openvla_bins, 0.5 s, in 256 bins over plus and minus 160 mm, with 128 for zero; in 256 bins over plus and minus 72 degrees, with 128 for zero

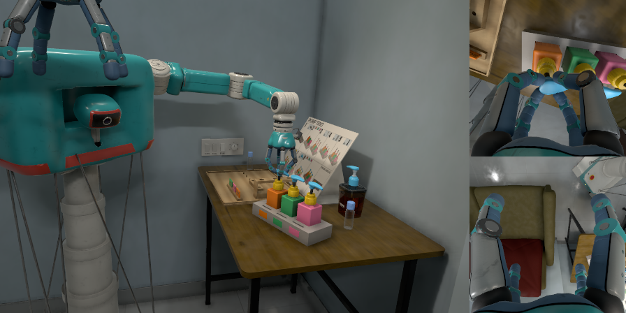R -195 -106 396, -3 97 26, 54 -20 82, 126, tips 0 -73 123, 72 0 123, 0 72 123, -72 0 123. L 145 44 1063, -4 98 21, 100 4 -1, 20, tips 0 18 122, 14 0 121, 0 -15 122, -20 0 122. Base. Camera 1222, 3 -97 -26

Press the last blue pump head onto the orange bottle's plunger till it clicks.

128 128 128 128 128 128 255 128 128 128 128 128 128 128 128 128 128 128 128 128 129 128 128 133 129 10 128 128 128 128 128 128 128 128 128 128 128 128 128 128 128
